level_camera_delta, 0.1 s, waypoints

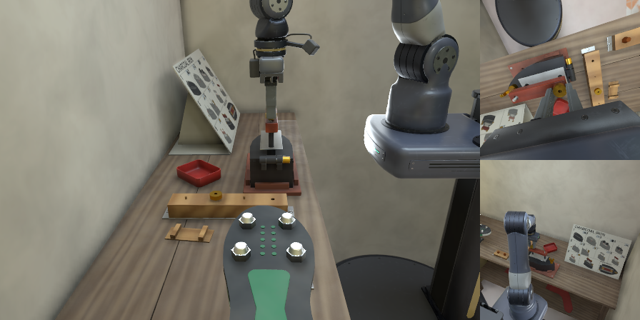R 61 219 765, 0 100 0, -5 0 -100, 26. Base. Camera 412, -1 40 92, 100 4 0

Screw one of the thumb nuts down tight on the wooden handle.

R501502500500512500474 B500500500
